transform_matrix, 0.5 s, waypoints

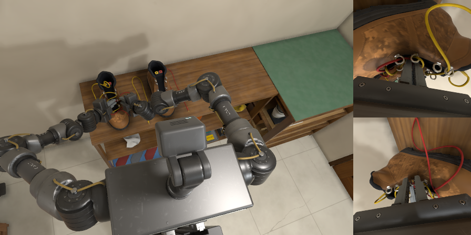R 590 115 118, 67 48 -57, -61 -8 -79, 14. L 594 162 110, 67 -57 -48, 63 8 77, 4. Base. Camera -26 91 1196, 39 -19 -90, -24 -97 10
right matrix: 0.422 -0.610 0.670 0.590 -0.876 -0.084 0.475 0.115 -0.234 -0.788 -0.570 0.118; gripper: 0.014
left matrix: 0.398 0.631 0.666 0.594 0.818 0.083 -0.569 0.162 -0.414 0.771 -0.483 0.110; gripper: 0.004
base: 0.000 0.000 0.000

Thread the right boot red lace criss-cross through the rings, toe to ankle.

right matrix: 0.422 -0.610 0.671 0.598 -0.876 -0.084 0.475 0.122 -0.233 -0.788 -0.570 0.111
left matrix: 0.441 0.607 0.661 0.595 0.793 0.082 -0.604 0.159 -0.421 0.791 -0.445 0.110; gripper: 0.000
